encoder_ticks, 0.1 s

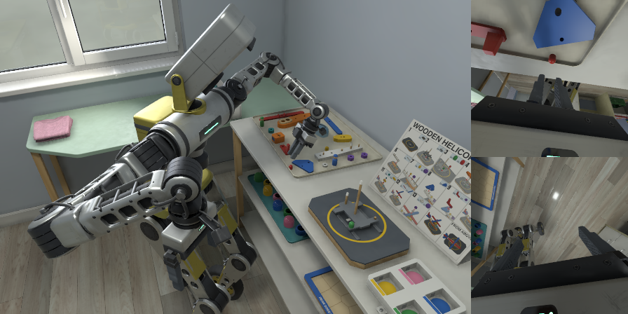R joints 132 82 -103 110 106 -115 31, 330 -400 340, 0 0 -100, 0 -100 0, 110. L joints 46 95 -74 108 110 -80 49, 221 404 79, -37 -34 -87, 68 -73 0, 21. Torso joints 393. Base. Camera 656 -763 917, -43 70 -57, 87 49 -4
3551,2983,875,3298,3253,742,2395,110,2568,3134,1203,3280,3297,1138,2606,21,393,0,0,2048

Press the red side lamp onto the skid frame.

3551,2983,875,3298,3253,742,2396,110,2544,3105,1183,3252,3281,1176,2593,18,393,0,0,2048
